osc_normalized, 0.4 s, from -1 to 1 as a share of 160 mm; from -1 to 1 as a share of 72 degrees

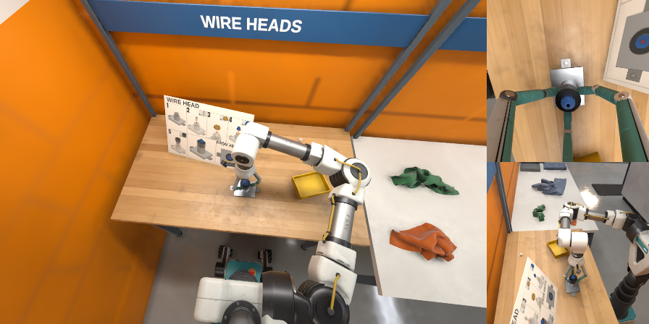R 451 24 73, 0 0 -100, 81 -59 0, 38, tips 0 -25 198, 22 13 199, -23 13 199. Base. Head 5 62. Camera 126 1 904, 46 4 -88, 9 -100 0

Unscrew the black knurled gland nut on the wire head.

[-0.003, -0.001, 0.001, 0.008, -0.003, 0.656, 0.73, 0.000, 0.000, 0.000, 0.000, 0.000, 0.000, 0.000, 0.000, 0.000, 0.000, 0.000, 0.000, 0.000, 0.000]
